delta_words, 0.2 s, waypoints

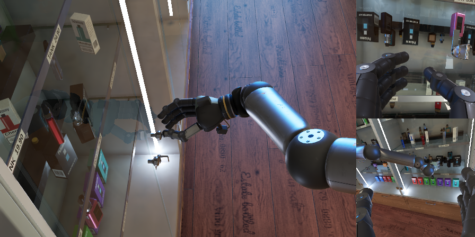R 486 615 824, -93 15 -34, -32 14 94, 126, tips 0 -75 145, 23 74 147, 0 74 147, -23 74 147. L -120 882 729, -95 32 -3, 3 -1 -100, 22, tips 0 21 145, 23 -19 147, 0 -19 147, -23 -19 147. Camera 1820, -8 76 65, 99 11 0

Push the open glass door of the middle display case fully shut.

R left 2 tipaway 0 L right 18 down 11 near 17 tipright 1 close 1t500500499i500500500m500500500r500497501
